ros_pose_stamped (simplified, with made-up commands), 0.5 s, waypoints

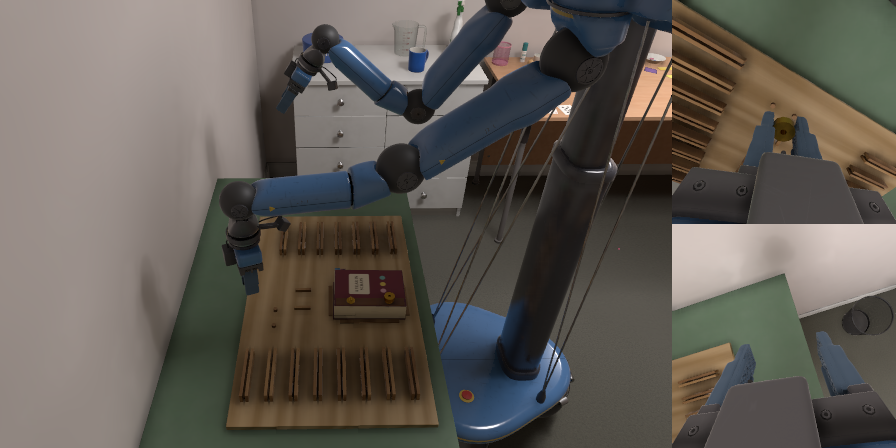R 649 -296 295, 54 -7 -84, -14 -99 0, 70. L 697 311 154, 0 0 -100, 34 -94 0, 23. Base. Camera 525 1143 973, -1 -79 -62, -100 2 0
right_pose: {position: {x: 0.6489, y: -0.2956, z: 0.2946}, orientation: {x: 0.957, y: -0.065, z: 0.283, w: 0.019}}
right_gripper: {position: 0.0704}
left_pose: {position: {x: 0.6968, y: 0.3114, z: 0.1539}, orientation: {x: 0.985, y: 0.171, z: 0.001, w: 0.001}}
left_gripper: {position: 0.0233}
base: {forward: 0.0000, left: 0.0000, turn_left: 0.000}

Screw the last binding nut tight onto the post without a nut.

right_pose: {position: {x: 0.6487, y: -0.2955, z: 0.2950}, orientation: {x: 0.957, y: -0.065, z: 0.283, w: 0.019}}
left_pose: {position: {x: 0.6217, y: 0.3027, z: 0.1381}, orientation: {x: 0.789, y: 0.614, z: -0.004, w: 0.007}}
left_gripper: {position: 0.0000}
base: {forward: 0.0000, left: -0.0001, turn_left: 0.000}
